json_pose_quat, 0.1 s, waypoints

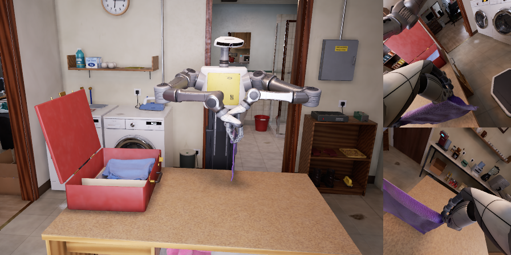R 639 56 253, 0 0 -100, 9 100 0, 0, tips 19 50 132, 26 63 136, 5 61 135, -11 56 132. L 427 58 255, 0 0 -100, -6 100 0, 0, tips 18 -46 133, 27 -59 135, 7 -62 136, -11 -55 132. Base. Camera 2147 -31 729, -96 -8 -27, -9 100 1
{"right": {"position": [0.639, 0.056, 0.253], "rotation": [0.000, -0.046, -0.999, 0.002], "gripper": 0.000, "thumb": [0.019, 0.050, 0.132], "index": [0.026, 0.063, 0.136], "middle": [0.005, 0.061, 0.135], "ring": [-0.011, 0.056, 0.132]}, "left": {"position": [0.427, 0.058, 0.255], "rotation": [0.001, 0.031, -1.000, -0.001], "gripper": 0.000, "thumb": [0.018, -0.046, 0.133], "index": [0.027, -0.059, 0.135], "middle": [0.007, -0.062, 0.136], "ring": [-0.011, -0.055, 0.132]}, "base": [0.000, 0.000, 0.000]}

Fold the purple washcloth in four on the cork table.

{"right": {"position": [0.641, 0.051, 0.250], "rotation": [0.004, -0.046, -0.999, 0.003], "thumb": [0.023, 0.083, 0.112], "index": [0.021, 0.037, 0.124], "middle": [0.006, 0.049, 0.129], "ring": [-0.011, 0.057, 0.132]}, "left": {"position": [0.429, 0.053, 0.251], "rotation": [0.000, 0.031, -1.000, -0.001], "thumb": [0.023, -0.083, 0.111], "index": [0.020, -0.037, 0.124], "middle": [0.006, -0.049, 0.129]}, "base": [0.000, 0.000, -0.001]}
